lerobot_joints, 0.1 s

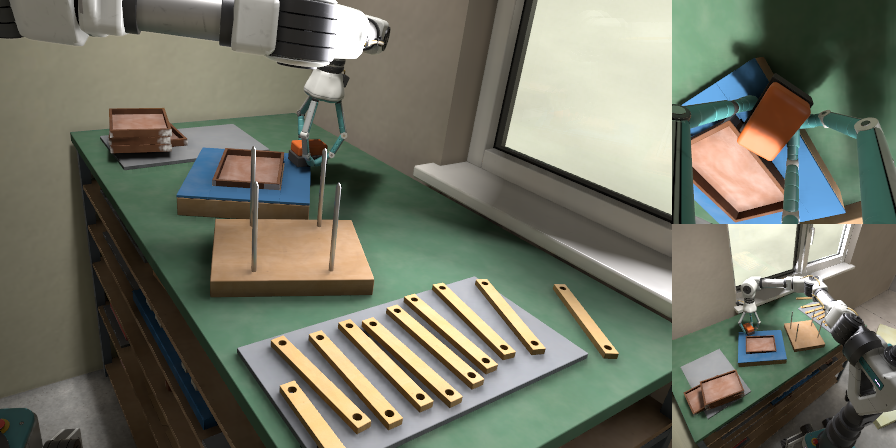R joints 117 98 -119 73 -84 83 -48, 373 -672 857, 5 12 -99, -92 -38 -9, 37, tips 0 -40 198, 6 17 194, -5 16 194. Torso joints 322. Base. Camera -809 -496 1290, 88 -18 -44, -16 -98 8
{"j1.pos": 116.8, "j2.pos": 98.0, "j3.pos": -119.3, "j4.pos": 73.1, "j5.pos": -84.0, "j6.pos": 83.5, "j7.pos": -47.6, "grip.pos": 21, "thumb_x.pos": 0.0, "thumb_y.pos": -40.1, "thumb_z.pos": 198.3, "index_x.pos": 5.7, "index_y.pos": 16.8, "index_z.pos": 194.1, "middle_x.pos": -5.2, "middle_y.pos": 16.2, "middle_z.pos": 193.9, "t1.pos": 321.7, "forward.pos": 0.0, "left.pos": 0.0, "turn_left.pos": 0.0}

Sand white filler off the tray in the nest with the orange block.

{"j1.pos": 116.0, "j2.pos": 99.3, "j3.pos": -117.3, "j4.pos": 70.8, "j5.pos": -85.6, "j6.pos": 83.7, "j7.pos": -46.0, "grip.pos": 13, "thumb_x.pos": 0.0, "thumb_y.pos": -5.5, "thumb_z.pos": 189.8, "index_x.pos": -3.4, "index_y.pos": -6.1, "index_z.pos": 187.1, "middle_x.pos": 4.6, "middle_y.pos": -2.8, "middle_z.pos": 187.8, "t1.pos": 321.7, "forward.pos": 0.1, "left.pos": 0.0, "turn_left.pos": 0.0}
